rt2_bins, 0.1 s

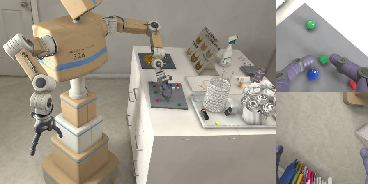R 405 -525 176, 0 0 -100, 0 100 0, 126, tips 0 -74 146, 0 74 147. L 508 350 47, 54 -4 -84, -6 -100 0, 24, tips 0 21 146, 0 -20 146. Base. Camera 1188 -994 1071, -47 68 -56, 78 62 9

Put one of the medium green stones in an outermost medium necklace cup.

0 128 128 128 128 128 128 0 128 128 128 128 128 128 128 127 123 128 128 128 206 128 128 128 128 128 128 128 128 128
